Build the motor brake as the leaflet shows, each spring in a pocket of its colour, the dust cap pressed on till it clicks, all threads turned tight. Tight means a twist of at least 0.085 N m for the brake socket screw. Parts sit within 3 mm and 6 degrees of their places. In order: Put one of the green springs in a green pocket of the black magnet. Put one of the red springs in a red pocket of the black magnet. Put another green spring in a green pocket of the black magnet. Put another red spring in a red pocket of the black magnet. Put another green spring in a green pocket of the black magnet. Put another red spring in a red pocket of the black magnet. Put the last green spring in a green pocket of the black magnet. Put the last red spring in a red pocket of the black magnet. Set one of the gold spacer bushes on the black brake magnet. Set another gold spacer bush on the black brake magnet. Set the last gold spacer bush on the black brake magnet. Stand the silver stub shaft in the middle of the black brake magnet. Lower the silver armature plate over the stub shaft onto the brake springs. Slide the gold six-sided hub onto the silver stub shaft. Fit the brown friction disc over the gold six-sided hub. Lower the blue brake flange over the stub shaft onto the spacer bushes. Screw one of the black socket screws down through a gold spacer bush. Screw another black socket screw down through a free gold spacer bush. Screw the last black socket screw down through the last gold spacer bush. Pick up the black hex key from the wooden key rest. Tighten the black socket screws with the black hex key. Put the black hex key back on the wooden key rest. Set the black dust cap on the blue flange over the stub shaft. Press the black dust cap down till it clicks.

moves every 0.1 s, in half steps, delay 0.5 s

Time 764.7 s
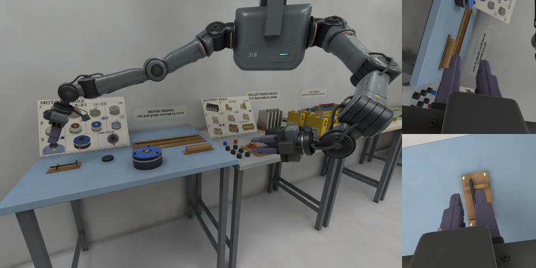C518 R346569429462591482458500591018e447497475 L542556389421526556479403515022e638503405

R587544551501528472540
R592546553503532472540
R594548554505534472540
R592546553508534471538
R589544551507532473500
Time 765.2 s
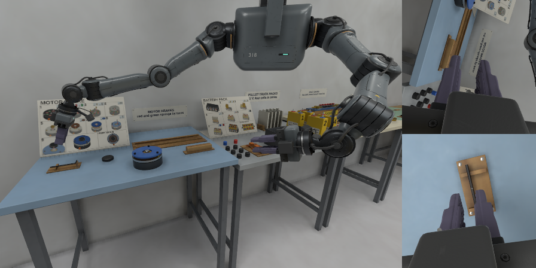C518 R356574434470595486468504595018e453509479 L542556389421526556479403515022e638503405

R572536539507526479500
R553526527506518485500
R527510513505510493500
hold
hold
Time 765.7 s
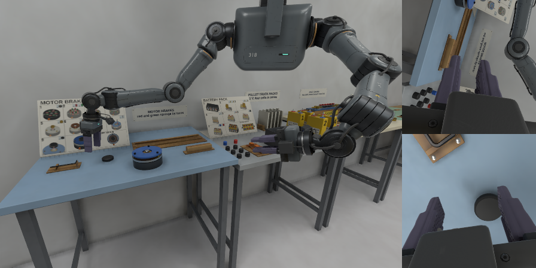C518 R381586449493600497500503600078e468526484 L542556389421526556479403515022e638503405

hold
hold
R500500500
R500508500
R500524500
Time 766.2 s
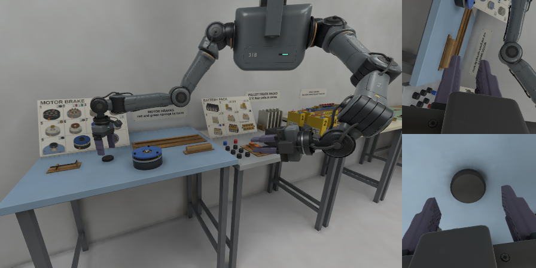C518 R388590453500600500509500600078e472529485 L542556389421526556479403515022e638503405

R500532498
R498532498498500500500
R498528500
R500524500
R502516500
R500506500
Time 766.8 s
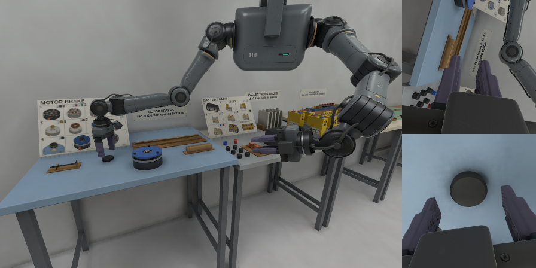C518 R388594453500600501509499600078e471528485 L542556389421526556479403515022e638503405

hold
R500500500
R500500500500500500460
R502500500500500500460
R500500500500500500460
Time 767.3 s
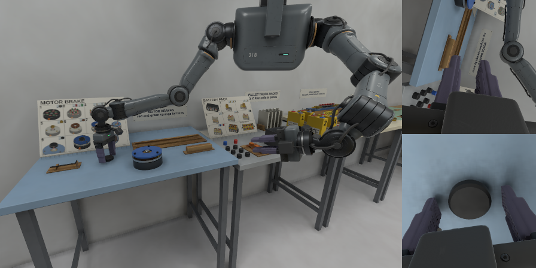C518 R388599453500600500509500600078e471528485 L542556389421526556479403515022e638503405

hold
hold
R500500500500500500473
hold
hold
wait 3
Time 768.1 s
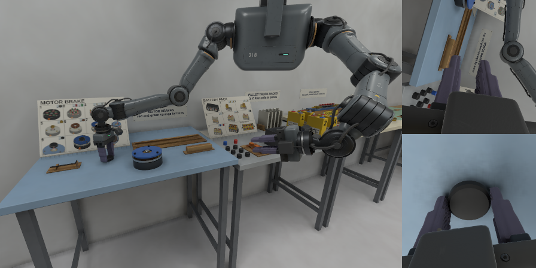C518 R388599453500600500509500600051e470528485 L542556389421526556479403515022e638503405

hold
R500476500
R500450500
R500424500
R504410498
R527420495
R556444491
R582474488
R596494485
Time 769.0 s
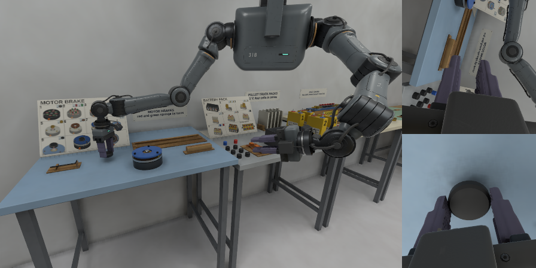C518 R388589453500600499509501600051e472529485 L542556389421526556479403515022e638503405

R601502484
R601504482
R601504484
R599504484
R590508485
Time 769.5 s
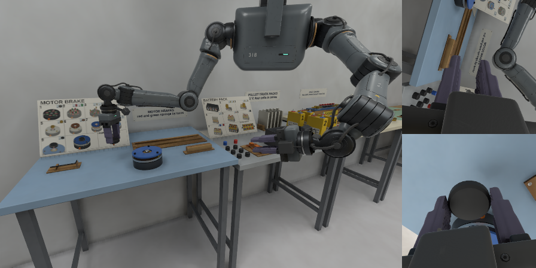C518 R404576450500600499509501600051e487536485 L542556389421526556479403515022e638503405

R576512487
R549520492
R525526497
R508518499
hold
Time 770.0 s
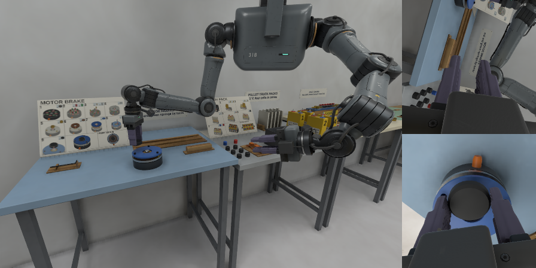C518 R431577446500600500509500600051e507543491 L542556389421526556479403515022e638503405

hold
hold
hold
hold
R498500500
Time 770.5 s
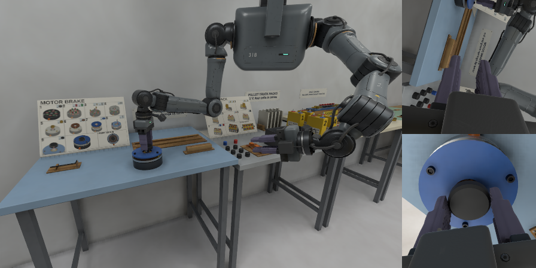C518 R439581445500600500509500600051e513544494 L542556389421526556479403515022e638503405

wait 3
R500508500
R500518500
R500518500
R500512500
hold
hold
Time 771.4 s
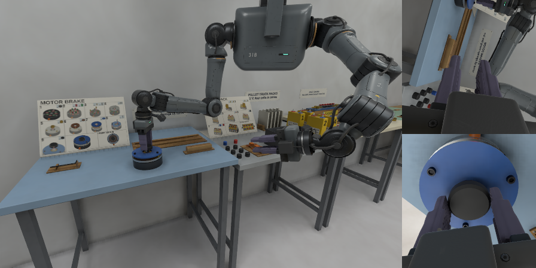C518 R438582445500600500509500600051e513544494 L542556389421526556479403515022e638503405

R500500500
hold
hold
hold
R500500500500500500510
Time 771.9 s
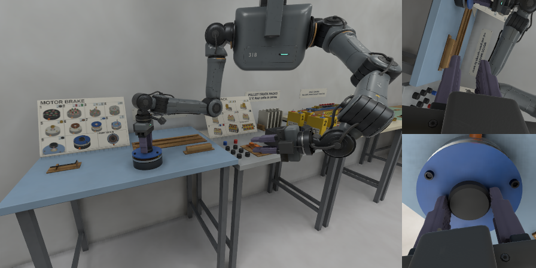C518 R438585445500600500509500600051e513544494 L542556389421526556479403515022e638503405

R500500500500500500507
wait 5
R500494502
R500488502
R498484500
R498484500
R500490500
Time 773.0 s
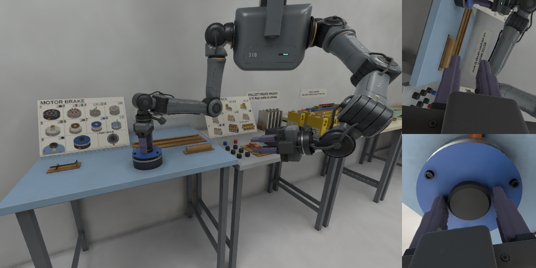C518 R438585445500600500509500600058e513544494 L542556389421526556479403515022e638503405

hold
R500500500
R500500500500500500464
hold
hold
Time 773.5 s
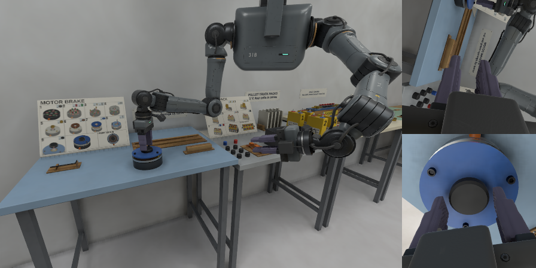C518 R438581445500600499509501600058e513544494 L542556389421526556479403515022e638503405

hold
hold
hold
hold
hold
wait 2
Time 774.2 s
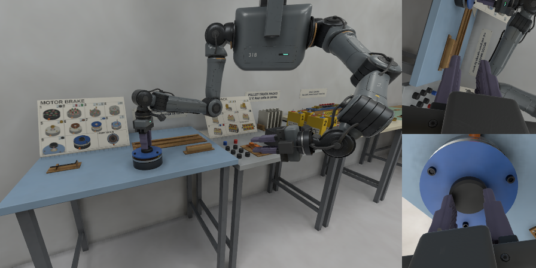C518 R438581445500600499509500600022e513544494 L542556389421526556479403515022e638503405

R500502500
R500508500
R500512500
R500514500
R500516500
R500522500
R500526500
R500530500
R500534500
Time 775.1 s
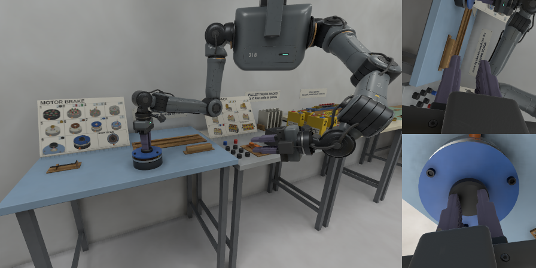C518 R438582445500600500509500600022e513544494 L542556389421526556479403515022e638503405

R500536500
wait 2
R502500500500500500500
Re495500511
Re490498519
Re490498519
R500502500500498502540e488498519
R505500505498500504540e503500523
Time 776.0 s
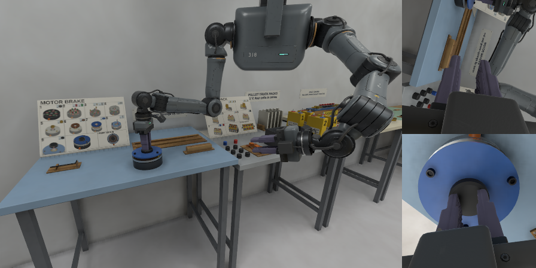C518 R438583445501600500509500600022e512544494 L542556389421526556479403515022e638503405

R513496512493500509540
R524472517490500515540
R534438522488500519540
R535420524485500522540
R537418527483500522540
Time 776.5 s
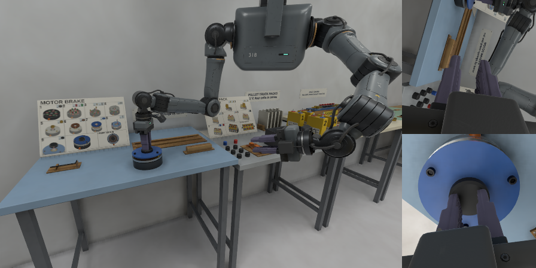C518 R439583445500600500508500600022e510544499 L542556389421526556479403515022e638503405

R532432522486500516500
R522450515490500513500
R511470507495500507500
hold
hold
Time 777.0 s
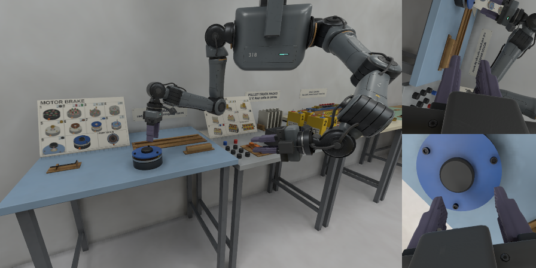C518 R446569450483598488507513599073e524543512 L542556389421526556479403515022e638503405

hold
hold
hold
hold
hold
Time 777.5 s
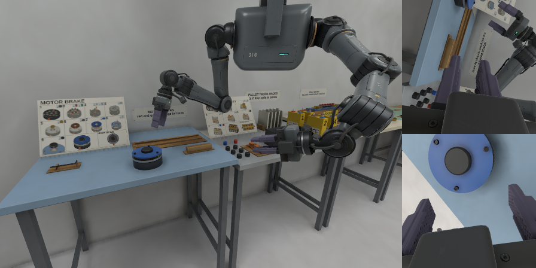C518 R451559453475595482506520598094e529542516 L542556389421526556479403515022e638503405

hold
hold
hold
hold
hold
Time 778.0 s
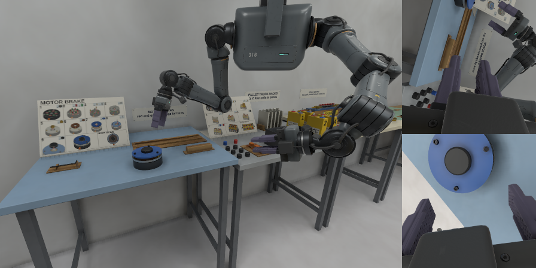C518 R451559453475595482506520598094e529542516 L542556389421526556479403515022e638503405

hold
hold
hold
hold
hold
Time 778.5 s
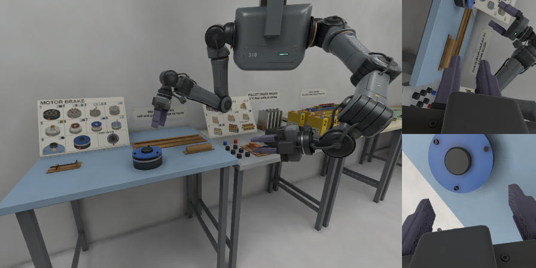C518 R451559453475595482506520598094e529542516 L542556389421526556479403515022e638503405

done
